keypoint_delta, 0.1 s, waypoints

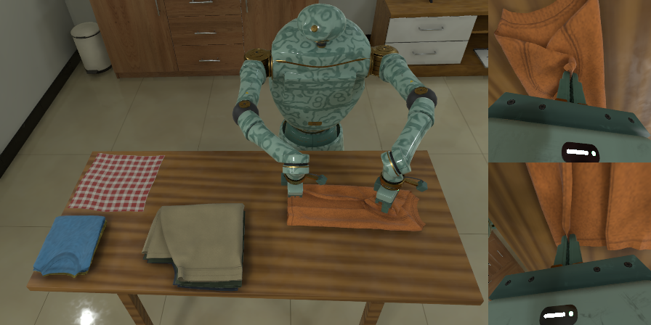R 104 1040 899, 3 95 32, -6 32 -95, 3. L 388 1033 802, 4 100 0, -56 3 -82, 3. Base. Camera 1827, -5 70 71, 100 7 0

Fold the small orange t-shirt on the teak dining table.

R500498503498504487498500495 L503500502498500501492501493 B500500500
